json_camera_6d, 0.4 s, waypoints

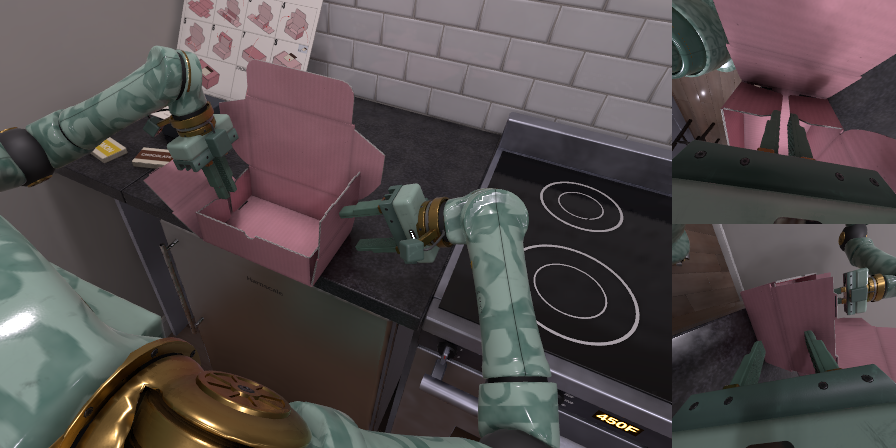R 33 8 659, -80 7 60, -41 -79 -46, 56. L -200 -64 753, 22 77 60, 45 -63 63, 12. Base. Camera 548, 3 -73 -68
{"right": {"position": [0.033, 0.008, 0.659], "rotation": [-0.442, 0.610, -0.657, -0.411, -0.789, -0.456], "gripper": 0.056}, "left": {"position": [-0.200, -0.064, 0.753], "rotation": [-0.863, -0.134, 0.487, 0.454, -0.626, 0.633], "gripper": 0.012}, "base": [0.000, 0.000, 0.000]}

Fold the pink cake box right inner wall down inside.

{"right": {"position": [0.025, 0.005, 0.663], "rotation": [-0.446, 0.608, -0.657, -0.428, -0.789, -0.441], "gripper": 0.056}, "left": {"position": [-0.201, -0.059, 0.757], "rotation": [-0.865, -0.136, 0.483, 0.454, -0.624, 0.636], "gripper": 0.013}, "base": [0.000, 0.000, 0.000]}
